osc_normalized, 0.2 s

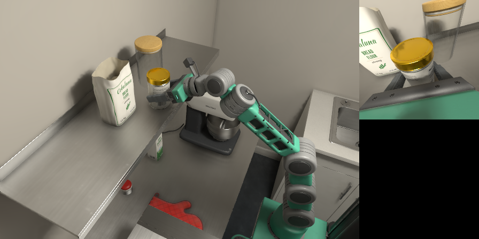R 673 28 658, 87 -4 -49, -5 -100 0, 77. Camera 273 683 1265, 31 -65 -70, -90 -44 1

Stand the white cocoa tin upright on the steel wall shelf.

[0.000, 0.000, -0.005, 0.000, 0.000, 0.000, -0.28]
